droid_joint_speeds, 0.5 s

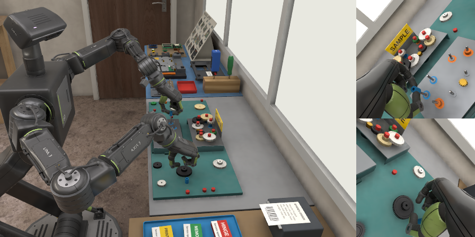R joints 75 59 -68 110 63 -71 39, 519 -238 47, 0 0 -100, 98 22 0, 12, tips 18 28 106, 18 66 108, 6 44 74, -10 40 66, -21 38 58. L joints 109 36 -105 110 72 -61 62, 503 71 80, -1 0 -100, -94 34 1, 2, tips 17 -35 106, 19 -57 108, 7 -45 63, -10 -43 56, -22 -42 51. Torso joints 290. Base. Camera 401 -1081 715, 10 87 -49, 99 -10 2

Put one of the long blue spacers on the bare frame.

[-0.06, 0.13, -0.04, -0.10, 0.00, 0.15, -0.09, 0.88, 0.000, 0.000, 0.000, 0.000, 0.000, 0.000, 0.000, 0.000, 0.000, 0.000, 0.000, 0.000, 0.000, 0.002, 0.001, -0.01, 0.00, 0.00, 0.00, -0.01, 0.00, 0.01, 1.00, 0.000, 0.000, 0.000, 0.000, 0.000, 0.000, 0.000, 0.000, 0.000, 0.000, 0.000, 0.000, 0.000, 0.000, 0.000, 0.004, 0.000, 0.000, 0.000]
